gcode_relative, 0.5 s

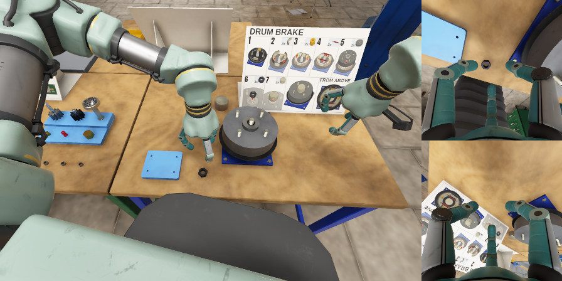R 530 -245 173, 33 4 -94, -35 93 -8, 56, tips 0 -36 146, 31 18 146, -31 18 147. L 397 107 100, -3 -5 -100, 89 -45 -1, 58, tips 0 37 146, 32 -19 146, -32 -18 147. Base. Head 13 54. Camera 98 16 564, 57 13 -81, 22 -97 0

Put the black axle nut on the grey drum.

T1 G91 G1 X17.1 Y-63.8 Z-3.4 A-4.8 B-3.9 C-3.4 S55.9
T2 G91 G1 X-24.4 Y-2.7 Z-33.7 A1.4 B-1.3 C-4.0 S57.8
